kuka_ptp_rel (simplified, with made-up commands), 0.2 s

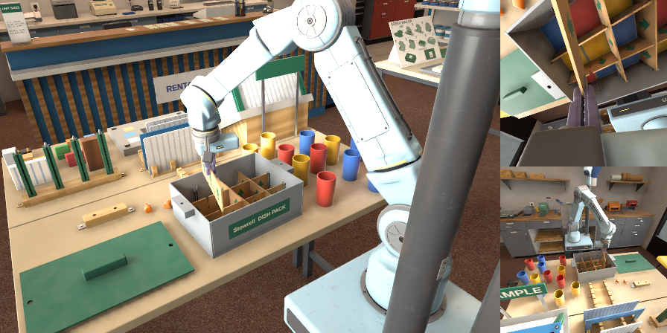R joints -12 30 16 101 -26 59 29, 523 200 184, 0 0 -100, -21 -98 0, 2. Torso joints 512. Base. Camera -241 535 661, 75 -44 -50, -53 -85 -3

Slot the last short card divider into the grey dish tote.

PTP_REL {A1 0.61, A2 1.03, A3 0.92, A4 0.50, A5 -0.71, A6 -1.48, A7 -3.44}
GRIP(0.0)
